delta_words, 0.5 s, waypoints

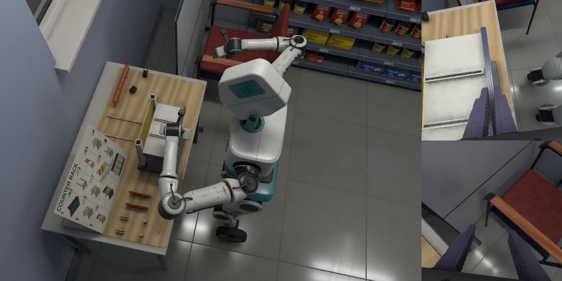R 164 1638 1315, -20 87 46, 91 0 41, 60. L -45 1536 773, 6 90 44, 98 3 -19, 10. Base. Camera 1792, 6 90 43, 100 -7 0

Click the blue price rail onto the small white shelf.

L down 14 tipaway 0 close 10 B500500500
